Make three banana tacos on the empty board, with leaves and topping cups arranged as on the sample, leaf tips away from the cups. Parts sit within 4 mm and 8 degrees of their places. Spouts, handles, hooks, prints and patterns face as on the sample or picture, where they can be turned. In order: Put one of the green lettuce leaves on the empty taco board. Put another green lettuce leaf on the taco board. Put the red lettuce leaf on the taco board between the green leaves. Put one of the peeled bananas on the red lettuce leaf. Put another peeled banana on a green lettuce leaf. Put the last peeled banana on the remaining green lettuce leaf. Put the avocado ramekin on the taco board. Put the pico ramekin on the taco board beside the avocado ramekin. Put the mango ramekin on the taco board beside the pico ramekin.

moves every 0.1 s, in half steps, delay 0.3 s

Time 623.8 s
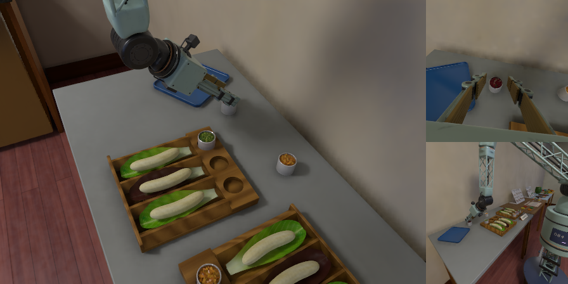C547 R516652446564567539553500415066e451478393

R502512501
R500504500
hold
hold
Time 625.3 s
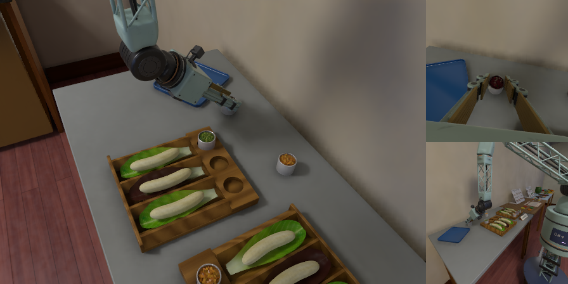C547 R519659448563566540553500415047e456486397

R495414463499512502500
R492428434499522502497
R489458410500530500496
R487480398498534499508
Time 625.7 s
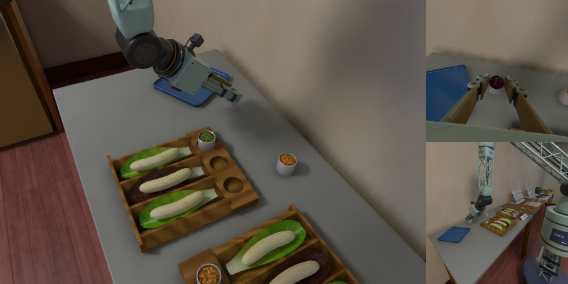C547 R518647446565566538551500414047e453478393

R487494393499536497500
R486500390496536498500
R486502390496536498500
R487504389496538500500
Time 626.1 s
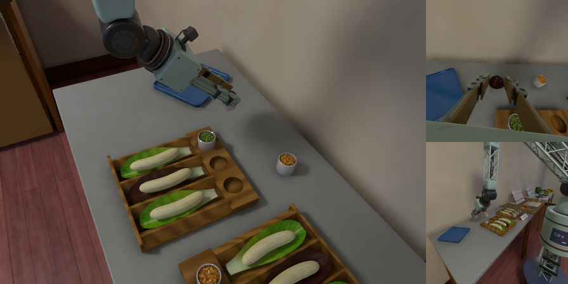C547 R516639428570567526534502406046e447467386

R486508390496538500500
R487518393496538500500
R487530409496532498500
R492542439496524498500
